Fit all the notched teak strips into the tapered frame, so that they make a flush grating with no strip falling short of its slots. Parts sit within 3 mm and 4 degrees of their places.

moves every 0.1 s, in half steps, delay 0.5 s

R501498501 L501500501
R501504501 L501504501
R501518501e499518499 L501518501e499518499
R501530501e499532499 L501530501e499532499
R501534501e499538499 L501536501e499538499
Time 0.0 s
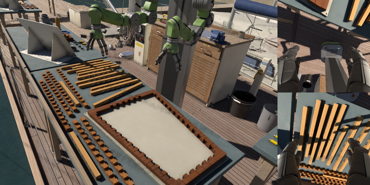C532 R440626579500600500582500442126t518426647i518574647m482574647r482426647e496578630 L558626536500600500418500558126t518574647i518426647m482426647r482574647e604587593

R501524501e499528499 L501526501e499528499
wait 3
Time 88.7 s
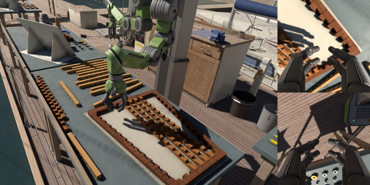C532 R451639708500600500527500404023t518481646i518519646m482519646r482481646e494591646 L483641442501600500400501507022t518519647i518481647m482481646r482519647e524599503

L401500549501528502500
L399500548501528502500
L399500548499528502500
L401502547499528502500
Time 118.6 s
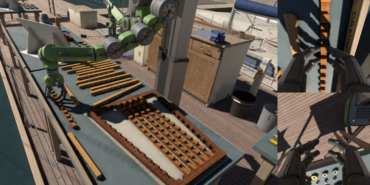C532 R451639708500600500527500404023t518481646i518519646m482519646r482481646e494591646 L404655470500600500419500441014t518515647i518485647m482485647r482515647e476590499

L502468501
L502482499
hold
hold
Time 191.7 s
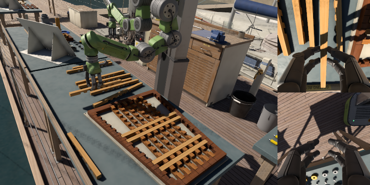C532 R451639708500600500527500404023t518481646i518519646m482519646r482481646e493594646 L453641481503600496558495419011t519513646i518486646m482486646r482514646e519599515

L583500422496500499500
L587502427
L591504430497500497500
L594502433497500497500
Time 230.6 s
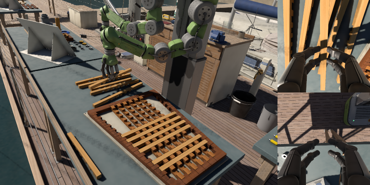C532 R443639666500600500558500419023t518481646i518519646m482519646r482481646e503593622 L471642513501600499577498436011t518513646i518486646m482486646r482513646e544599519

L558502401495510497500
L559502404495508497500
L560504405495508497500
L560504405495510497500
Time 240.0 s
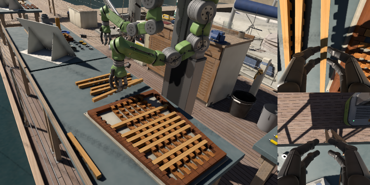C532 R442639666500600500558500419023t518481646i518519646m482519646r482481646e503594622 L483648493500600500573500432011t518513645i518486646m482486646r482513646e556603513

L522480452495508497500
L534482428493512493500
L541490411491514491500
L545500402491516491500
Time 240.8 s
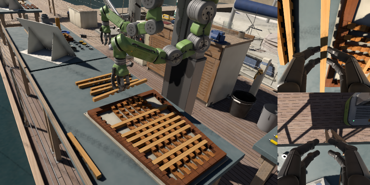C532 R442639666500600500558500419023t518481646i518519646m482519646r482481646e503594622 L488642482503600497568495427011t518513645i518486646m482486646r482513646e556599511

L506504492
hold
hold
hold
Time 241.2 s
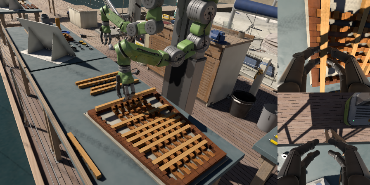C532 R442639666500600500558500419023t518481646i518519646m482519646r482481646e503594622 L496644466507599491561489421011t518513645i518486646m482486646r482513646e558598506

L503504500
L503508500
L503510500
L502510501
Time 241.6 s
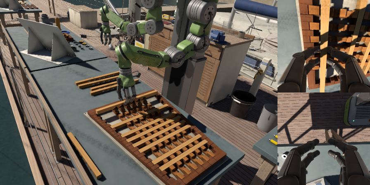C532 R442639666500600500558500419023t518481646i518519646m482519646r482481646e503594622 L497646462509599489559486421011t518513645i518486646m482486646r482513646e558599506

L504510501
L508506503
L509502504
L507502505501502498500
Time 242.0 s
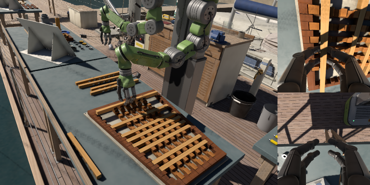C532 R442639666500600500558500419023t518481646i518519646m482519646r482481646e503594622 L498647462509599489559486421011t518513645i518486646m482486646r482513646e558600506

L503504502
L502506504503500500500
L502506504506500502500
L503508500511500508500
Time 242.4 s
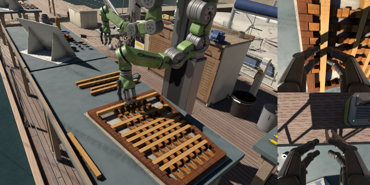C532 R442639666500600500558500419023t518481646i518519646m482519646r482481646e503594622 L498649462509599489559486421011t518513645i518486646m482486646r482513646e559601506

L504510498515500510500
L504510498511500508500
L504510498508500506500
L504508498507500507500
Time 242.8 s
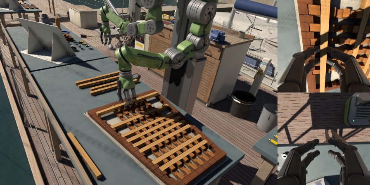C532 R442639666500600500558500419023t518481646i518519646m482519646r482481646e503594622 L498650463509599490559487420011t518513645i518486646m482486646r482513646e559601506

L504506498
hold
hold
L501500498500500500500
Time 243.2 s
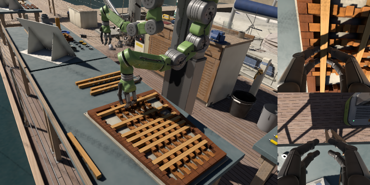C532 R442639666500600500558500419023t518481646i518519646m482519646r482481646e503594622 L498652463504600498559497420011t518513645i518486646m482486646r482513646e560602505

hold
hold
hold
L503498500500500500500
hold
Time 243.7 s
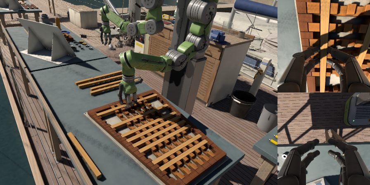C532 R443639666500600500558500419023t518481646i518519646m482519646r482481646e503594622 L498652462500600501559501420011t518513645i518486646m482486645r482513646e561603504

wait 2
Lt500477487i500536478m500535480r500466480
L503500500t500488495i500519492m500518493r500482493
L503502500t500501500i500501500m500501500r500499500
L504504501500500497500i500499500m500499500r500501500
Lt500501500i500499500m500498500r500501500
Lt500501500i500498500m500498500r500501500
L503504502500500500500t500501500i500498500m500498500
Lt500501500m500498500r500501499
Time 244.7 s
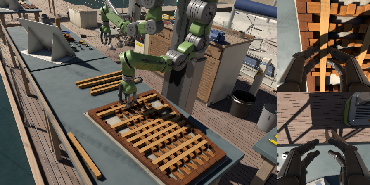C532 R442639666500600500558500419023t518481646i518519646m482519646r482481646e503594622 L498652462500600501559501419012t518514645i518486646m482486646r482513646e561603504

Li500498500m500498500
Li500497500m500497500
hold
L503488502
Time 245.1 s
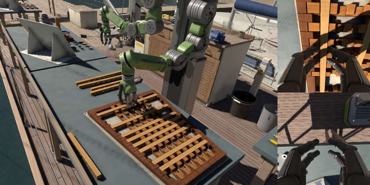C532 R442639666500600500558500419023t518481646i518519646m482519646r482481646e503594622 L498652462501600501559500420016t518516646i518484646m482484646r482516647e561603504

L501464506i500497501m500496501
L495452531m500498501
L487458567t500501500m500500501r500502501
L481470595m500500501
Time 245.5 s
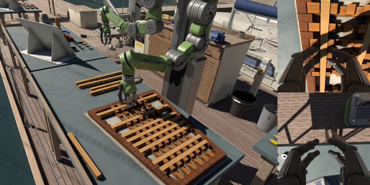C532 R442639666500600500558500419023t518481646i518519646m482519646r482481646e503594622 L498652462501600501559500420017t518517646i518484645m482484645r482516646e561603504

L477478604500502500500t500502501r500503501
L478488607
L476492609502502501500
L478494610
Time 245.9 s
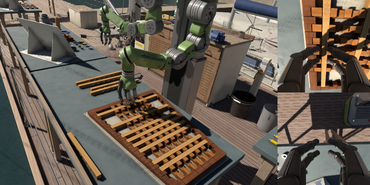C532 R442639666500600500558500419023t518481646i518519646m482519646r482481646e503594622 L498648463501600501560500420019t518517646i518482646m482481645r482516646e561601505

L479496608
L481498609
Re500502500 L481498609502502501500e492492529
L483500610e487494528
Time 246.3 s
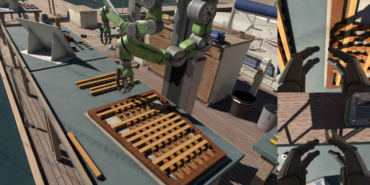C532 R443639666500600500558500419023t518481646i518519646m482519646r482481646e503594622 L493642483501600500559499419021t518518646i518481646m482481647r482519647e561600512

L484504609e483500530
L484508609e481504530
Re499498502 L485510607502502501500e477506533
L489512595
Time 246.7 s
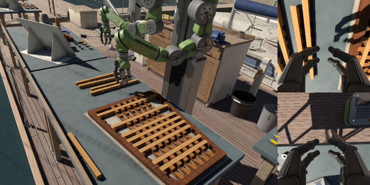C532 R442639666500600500558500419023t518481646i518519646m482519646r482481646e503594622 L488641509501600500558499419022t518519647i518481646m482481647r482519647e560601518

L489510573
L495506545
L500502517
hold
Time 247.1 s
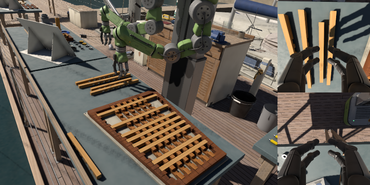C532 R442639666500600500558500419023t518481646i518519646m482519646r482481646e503595622 L484642529501600500558499418022t518519647i518481646m482481647r482519647e557600525

hold
L500500497
L485506487
L466512476499500502500
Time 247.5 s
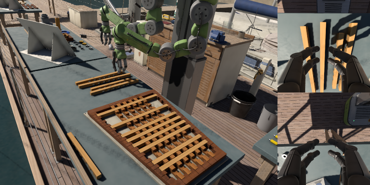C532 R442639666500600500558500419023t518481646i518519646m482519646r482481646e503595622 L481644548501600500557499418022t518519647i518481646m482481647r482519647e553602530

L448518463
L440522457
L444526458
L457528467
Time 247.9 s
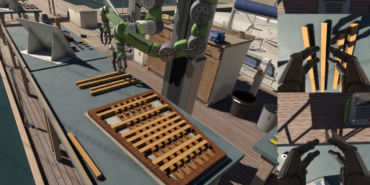C532 R442639666500600500558500419023t518481646i518519646m482519646r482481646e503595622 L481644548500600500557500418022t518519647i518481646m482481647r482519647e553602530

L478530482
L495526494t500497500i500501501m500503500r500497500
L504516498t500494500i500504501m500505500r500495500
L503506500m500505500r500495500
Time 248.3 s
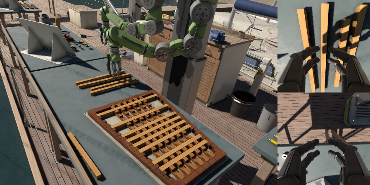C532 R442639666500600500558500419023t518481646i518519646m482519646r482481646e503595622 L471648542501600500557500418022t518519647i518481646m482481647r482519647e545601529

Lt500494500i500506500m500505500r500495500
L503500500t500498499i500502499m500501499r500499499
Lt500489495i500517493m500516493r500485493
L503498500t500479489i500531483m500530484r500471484
